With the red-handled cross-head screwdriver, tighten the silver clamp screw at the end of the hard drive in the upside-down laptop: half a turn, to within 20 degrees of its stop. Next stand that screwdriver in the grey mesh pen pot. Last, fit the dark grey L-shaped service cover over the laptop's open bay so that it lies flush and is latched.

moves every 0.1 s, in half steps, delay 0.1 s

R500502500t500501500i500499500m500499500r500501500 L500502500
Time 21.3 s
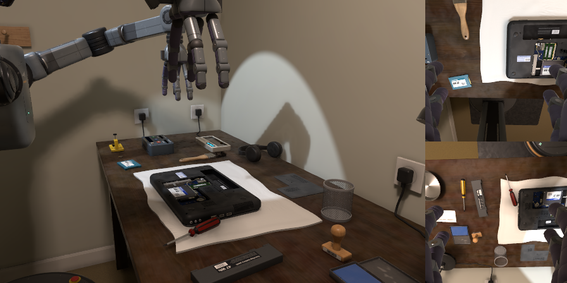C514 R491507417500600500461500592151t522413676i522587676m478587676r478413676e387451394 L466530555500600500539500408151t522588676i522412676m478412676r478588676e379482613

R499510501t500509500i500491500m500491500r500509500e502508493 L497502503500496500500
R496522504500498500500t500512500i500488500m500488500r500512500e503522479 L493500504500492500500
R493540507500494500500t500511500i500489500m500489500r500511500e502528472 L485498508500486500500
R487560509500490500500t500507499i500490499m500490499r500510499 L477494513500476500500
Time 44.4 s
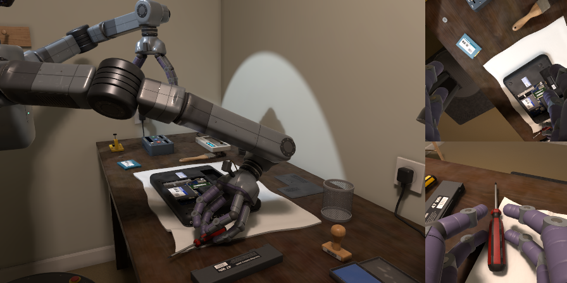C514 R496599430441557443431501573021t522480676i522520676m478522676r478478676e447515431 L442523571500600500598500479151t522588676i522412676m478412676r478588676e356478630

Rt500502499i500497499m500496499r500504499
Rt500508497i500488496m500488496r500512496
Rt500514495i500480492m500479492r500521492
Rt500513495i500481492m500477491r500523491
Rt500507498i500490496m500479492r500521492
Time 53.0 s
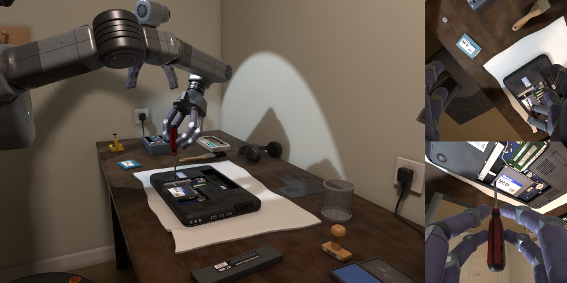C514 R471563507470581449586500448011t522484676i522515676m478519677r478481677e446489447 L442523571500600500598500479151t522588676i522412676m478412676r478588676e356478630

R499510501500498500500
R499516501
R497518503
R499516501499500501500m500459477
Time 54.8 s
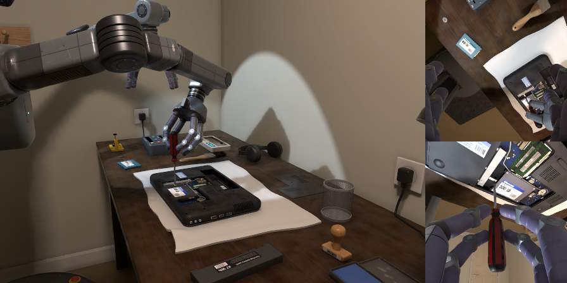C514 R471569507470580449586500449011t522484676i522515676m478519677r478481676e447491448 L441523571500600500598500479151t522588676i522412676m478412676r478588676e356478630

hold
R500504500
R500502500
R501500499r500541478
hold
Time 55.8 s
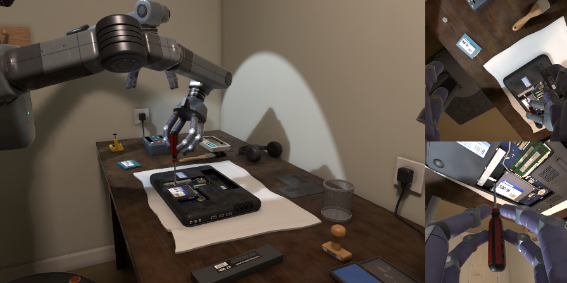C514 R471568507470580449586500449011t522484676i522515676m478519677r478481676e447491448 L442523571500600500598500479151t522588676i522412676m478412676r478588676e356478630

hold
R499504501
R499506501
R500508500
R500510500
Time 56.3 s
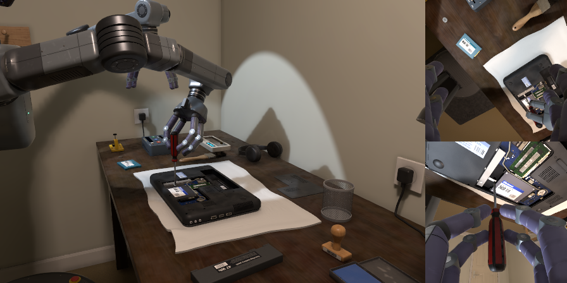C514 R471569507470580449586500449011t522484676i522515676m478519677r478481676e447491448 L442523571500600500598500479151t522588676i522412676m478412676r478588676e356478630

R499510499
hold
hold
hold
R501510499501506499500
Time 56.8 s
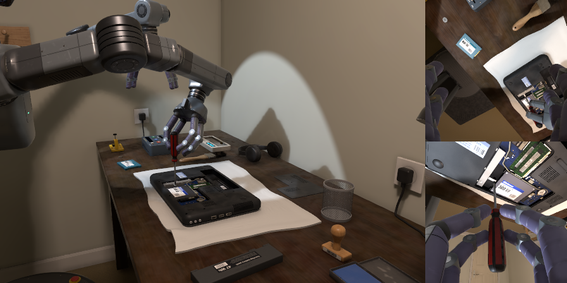C514 R471569507470580448586500449011t522484676i522515676m478519676r478482676e447491448 L441523571500600500598500479151t522588676i522412676m478412676r478588676e356478630

R504510496501518499500
R505510493500528500500
R506510492500534500500
R508510491501536499500
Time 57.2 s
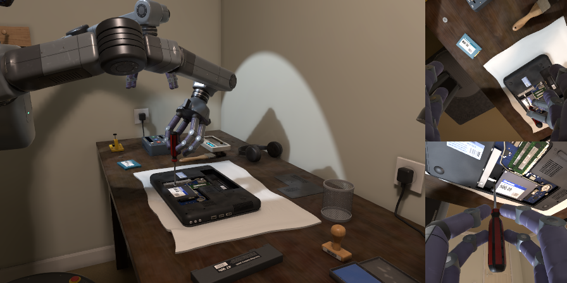C514 R472569507463580453577499437011t522484676i522515676m478519676r478481676e447493447 L441523571500600500598500479151t522588676i522412676m478412676r478588676e356478630

R505508490503538500500
R505508490501538501500
R505510490500538500500
R505510490501538499500
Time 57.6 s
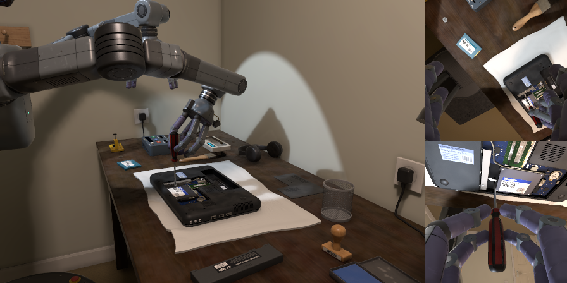C514 R473569505451580466557500418011t522484676i522515676m478519676r478481676e447496442 L441523571500600500598500479151t522588676i522412676m478412676r478588676e356478630

R503510489501538499500
R503510489500538500500r500540479
R502510490500538500500
R502510490501538499500
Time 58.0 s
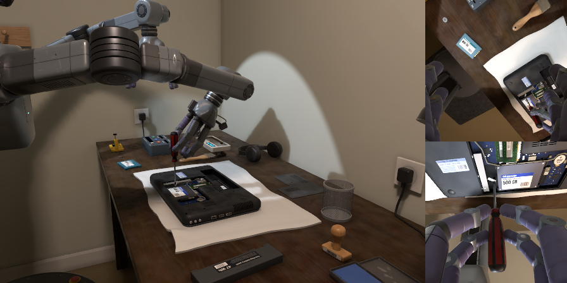C514 R473569504443580481532500405011t522484676i522515676m478519676r478481676e447498435 L441522571500600500598500479151t522588676i522412676m478412676r478588676e356478630

R499508490501538499500
R498510489500538500500
R498510489500538500500
R499510490500538500500
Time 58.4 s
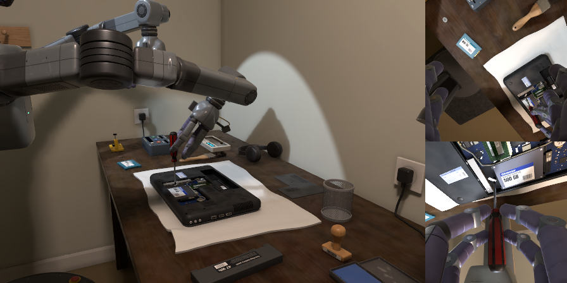C514 R473569503441580495508500400011t522484676i522515676m478519676r478481676e445500425 L441523571500600500598500479151t522588676i522412676m478412676r478588676e356478630

R499510490500538500500
R499510490500538500500
R496508490501538499500
R495508491501538499500
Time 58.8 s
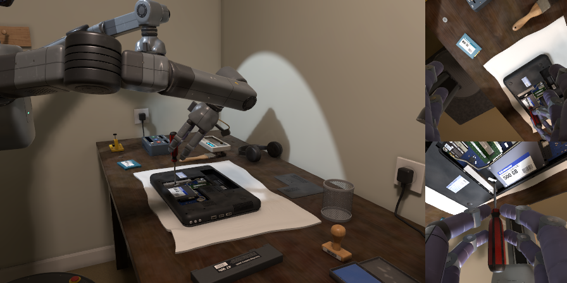C514 R473569501442580514476500403011t522484676i522515676m478519676r478481676e441502415 L441523571500600500598500479151t522588676i522412676m478412676r478588676e356478630

R495510491500538500500
R495510491500538500500
R495508491500538500500
R493510493500538500500
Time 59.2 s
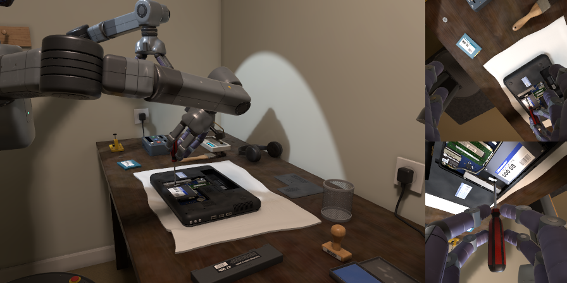C514 R472569500448580530450501413011t522484676i522515676m478519676r478481676e435503404 L441523571500600500598500479151t522588676i522412676m478412676r478588676e356478630

R493510493499538499500
R492510491499538499500
R492510494500538500500
R492510494500538500500
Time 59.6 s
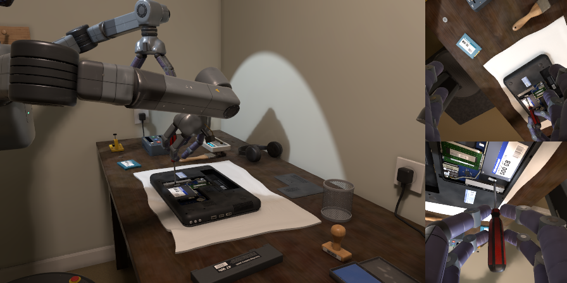C514 R472569499458580542430501428011t522484676i522515676m478519676r478481676e428506394 L441522571500600500598500479151t522588676i522412676m478412676r478588676e356478630

R492510494500538500500
R490510495500538500500
R490510495500536500500
R490510498499536501500
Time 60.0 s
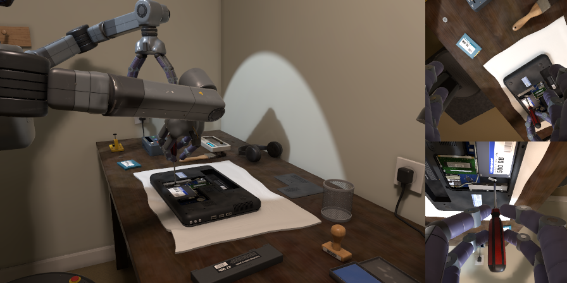C514 R470569498473580554411501454011t522484676i522515676m478519676r478481676e419508385 L441522571500600500598500479151t522588676i522412676m478412676r478588676e356478630

R490510498499538501500
R490510498499538499500
R490510498499538499500
R490510498499538501500
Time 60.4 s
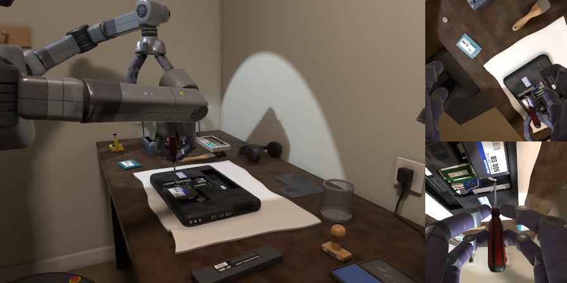C514 R469569498489580559402501480011t522484676i522515676m478519676r478481676e410512378 L441523571500600500598500479151t522588676i522412676m478412676r478588676e356478630

R490510501499538501500
R490510501500538500500
R490510501500536500500
R490510501499536501500
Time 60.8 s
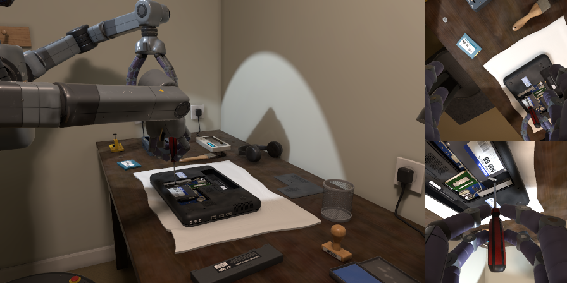C514 R467569498506580560400501508012t522484676i522515676m478519676r478481676e401514373 L441523571500600500598500479151t522588676i522412676m478412676r478588676e356478630

R490512504499538501500
R491512505499538501500
R491510505499538501500
R490510504499538501500
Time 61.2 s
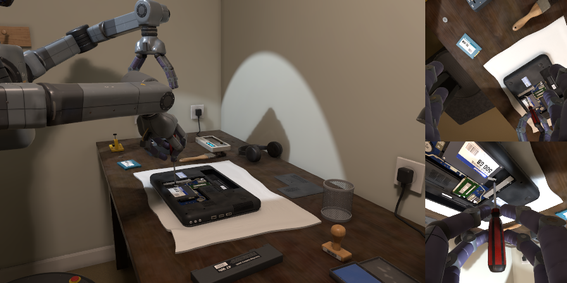C514 R466569498522579557406500535012t522484676i522515676m478519676r478481676e396516371 L441522571500600500598500479151t522588676i522412676m478412676r478588676e356478630

R491512505499538501500r500540480
R491512505499538501500
R493510507499538501500
R493512507497538503500
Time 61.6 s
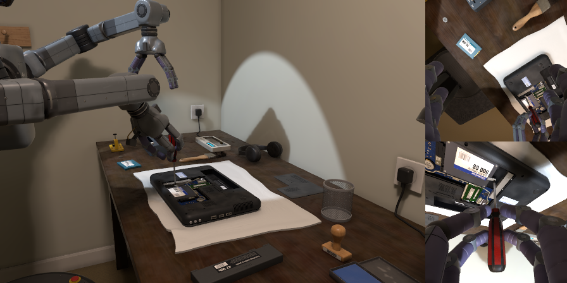C514 R465569499537579549420500560012t522484676i522515676m478519676r478481676e396515370 L441522571500600501598500479151t522588676i522412676m478412676r478588676e356478630

R493512507497538503500
R495510507500536503500m500459477r500541479
R495512507500534503500
R497512505499524501500
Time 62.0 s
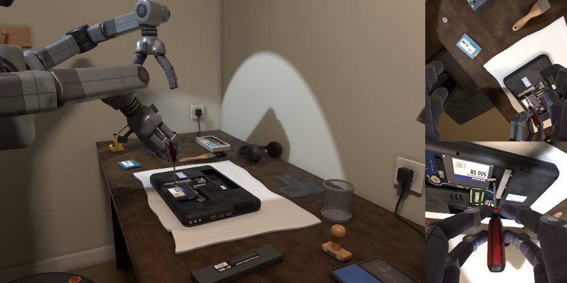C514 R464569500548579538438500579012t522484676i522515676m478518676r478481676e401513373 L441523571500600501598500479151t522588676i522412676m478412676r478588676e356478630

R497510503499512501500
hold
Rr500541478
Rm500459478
R499510501
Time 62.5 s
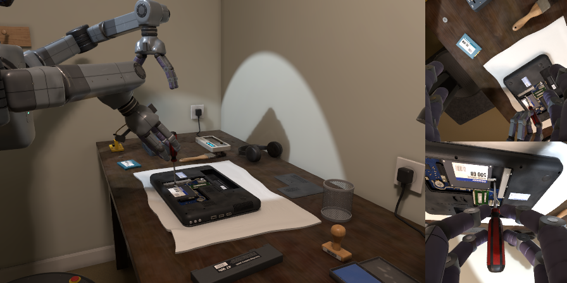C514 R464569500551579534445501583012t522484676i522515676m478518676r478480677e405512375 L441522570500600501598500479151t522588676i522412676m478412676r478588676e356478630

R499506501m500460478
R500498500
R501484499
R511468498500502503500m500460478r500542477
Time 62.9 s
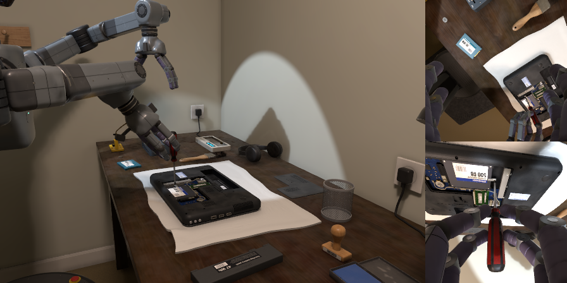C514 R464568500551580533445500583012t522484676i522515676m478518676r478481677e405512375 L442523571500600500598500479151t522588676i522412676m478412676r478588676e356478630

R529456493500504503500
R549450486501506501500
R569452478501510501500m500460479
R581454473501510501500
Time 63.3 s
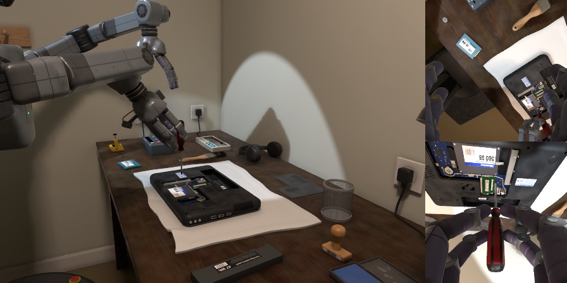C514 R470559499550580532447499585012t522484676i522515676m478518676r478481677e406510376 L441522571500600500598500479151t522588676i522412676m478412676r478588676e356478630

R585456472501510501500
R588466472503512503500
R589478471501512501500
R591490470501512501500
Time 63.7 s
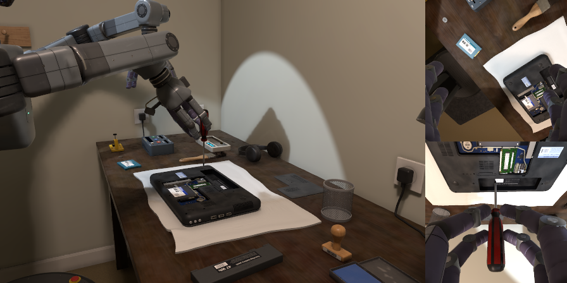C514 R491549491551581528455497589012t522484676i522515676m478519676r478481677e410509378 L441523571500600501598500479151t522588676i522412676m478412676r478588676e356478630

R592496468501512501500
R594498470501512501500e523482520
R594498470503514500500
R594498470503514500500
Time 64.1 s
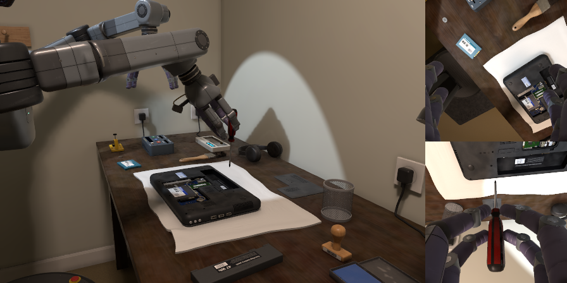C514 R512548484552582525464495593012t522484676i522515676m478519676r478481677e415506382 L442523570500600501598500479151t522588676i522412676m478412676r478588676e356478630

R591504470501512501500
R591504470501512501500
R592504468500512500500
R594502470500512500500
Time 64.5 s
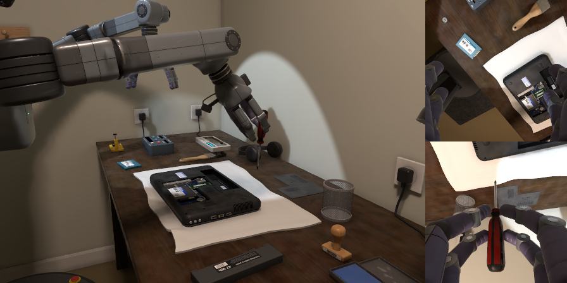C514 R532548477552583521473493596012t522484676i522515676m478519676r478481677e422504388 L442523570500600501598500479151t522588676i522412676m478412676r478588676e356478630

R594504470501512501500
R594504470501514501500
R594506470503514500500
R594508470503512500500
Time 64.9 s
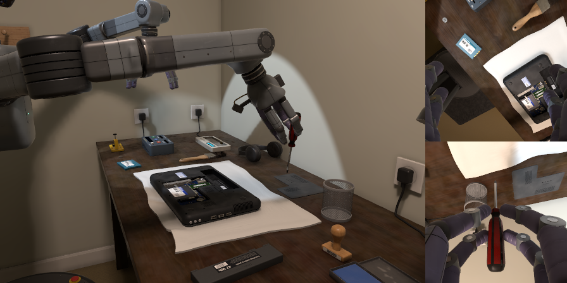C514 R553548470552584517482492598012t522484676i522515676m478519676r478481677e431502398 L442523571500600501598500479151t522588676i522412676m478412676r478588676e356478630

R595510468500512500500
R588508472500512500500
R578504476500512500500
R569502478500510500500
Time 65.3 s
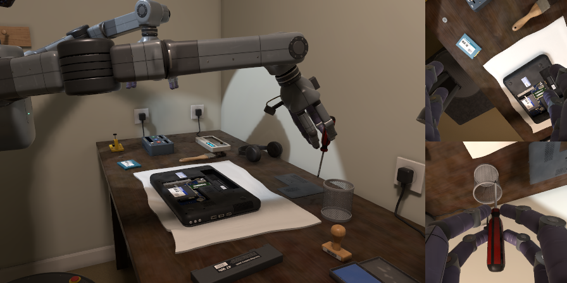C514 R573550463551585513491490599012t522484676i522515676m478519676r478481677e440503413 L442523571500600501598500479151t522588676i522412676m478412676r478588676e356478630

R555502483501508499500
R537500488
R519502494499504499500
hold
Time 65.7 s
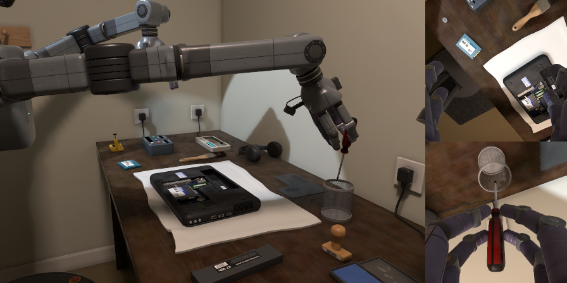C514 R584550459551585512495489599012t522484676i522515676m478519676r478481677e446504429 L442523571500600501598500479151t522588676i522412676m478412676r478588676e356478630

R500502500
hold
hold
R499512501
R499524501500498497500
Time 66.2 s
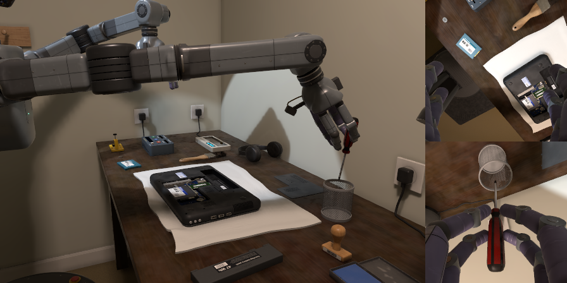C514 R584550459552585511496490599012t522484676i522515676m478519676r478481677e447504430 L442523571500600501598500479151t522588676i522412676m478412676r478588676e356478630

R499542501
R499558499
R500564500
R500566500
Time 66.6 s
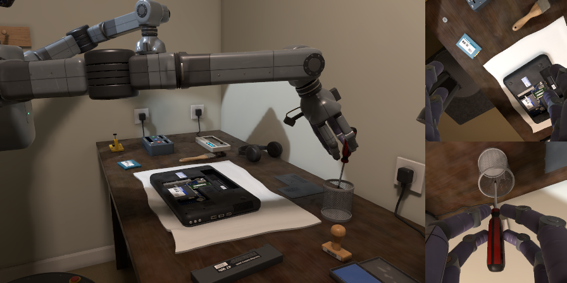C514 R584558460553584511495490599012t522484676i522515676m478519676r478481677e446508428 L442523570500600500598500479151t522588676i522412676m478412676r478588676e356478630

R499560501
R499552499
R500538500
R499526501
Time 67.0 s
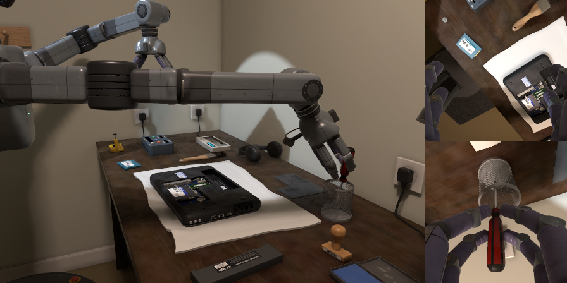C514 R584571459553584511495490599012t522484676i522515676m478519676r478481677e446513427 L442523571500600500598500479151t522588676i522412676m478412676r478588676e356478630

R499518501
R500512500
R500506500
hold
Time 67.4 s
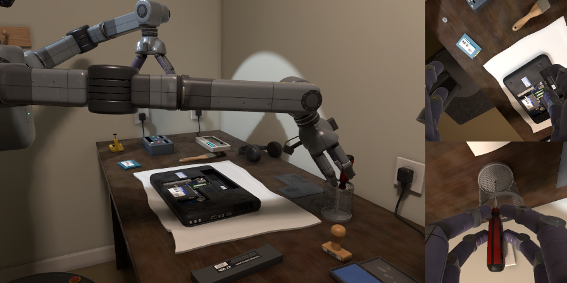C514 R584575460553584511495490599012t522484676i522515676m478519676r478481677e446515427 L442523571500600500598500479151t522588676i522412676m478412676r478588676e356478630

hold
hold
Rm500511500r500489500
Rm500509499r500491499
Rm500508498r500492498
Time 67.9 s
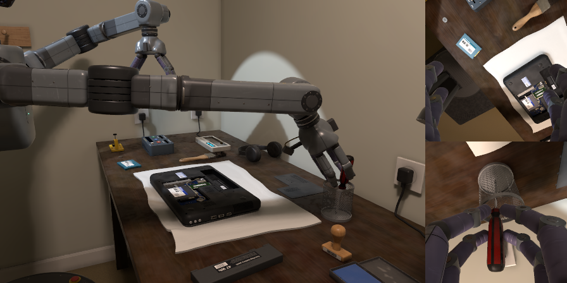C514 R584576460553584511495490599012t522484676i522515676m478520676r478480676e446515427 L442523571500600500598500479151t522588676i522412676m478412676r478588676e356478630

Rm500511499r500488499
Rm500514501r500486501
Rm500513501r500487501
Rm500508501r500493501
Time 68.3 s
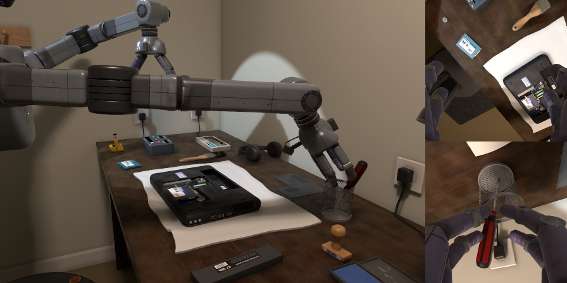C514 R584575459553584511495490599012t522484676i522515676m478533675r478466675e446515427 L442523571500600500598500479151t522588676i522412676m478412676r478588676e356478630

hold
hold
hold
hold
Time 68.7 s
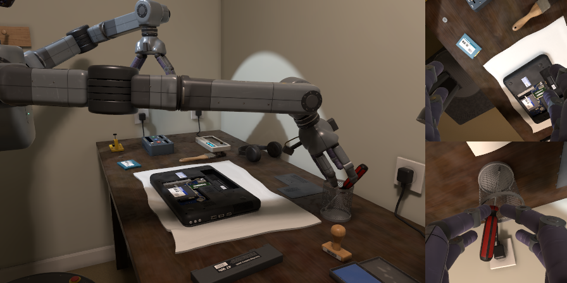C514 R584575459553584511495490599012t522484676i522515676m478540676r478460676e446515427 L442523571500600500598500479151t522588676i522412676m478412676r478588676e356478630

hold
R493494498t500486500i500515500m500490500r500510500
R486484496t500478500i500523500m500498500r500502500e493480471
R476472494t500472500i500529500m500508500r500492500e485468460
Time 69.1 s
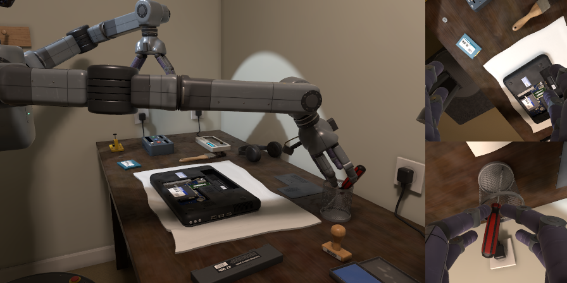C514 R584575459553584511495490599017t522481676i522518676m478539676r478461676e446515426 L442523571500600500598500479151t522588676i522412676m478412676r478588676e356478630

R466462492t500473500i500529500m500520500r500480500e482468449
R461456492t500476500i500526500m500523500r500477500
R461454495500496500500i500517500
R463458501494488500500
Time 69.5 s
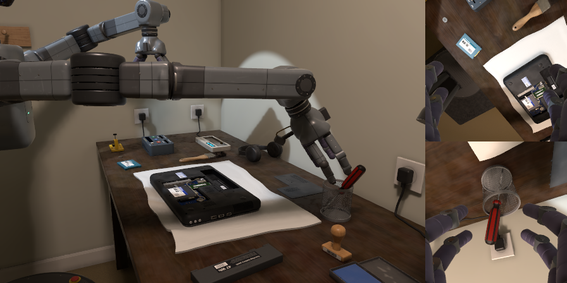C514 R577567458553584511495490599087t522446676i522553676m478553676r478447677e442509415 L442523571500600500598500479151t522588676i522412676m478412676r478588676e356478630

R467466508486478499500
R471474518477464499500
R476480527472452498500
R483486532470448497500
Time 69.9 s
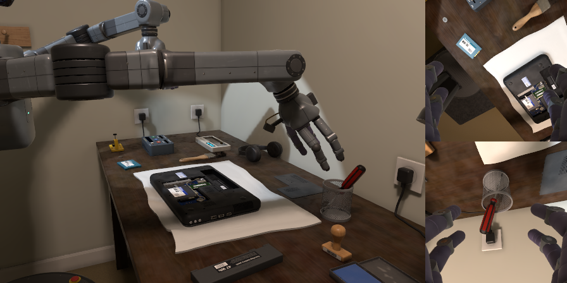C514 R570559460553584511478500598102t522439676i522561676m478561676r478439676e438505409 L441523571500600500598500479151t522588676i522412676m478412676r478588676e356478630

R488492532470448497500
R493498531471446494500
R495504531471446494500
R497506532471446494500
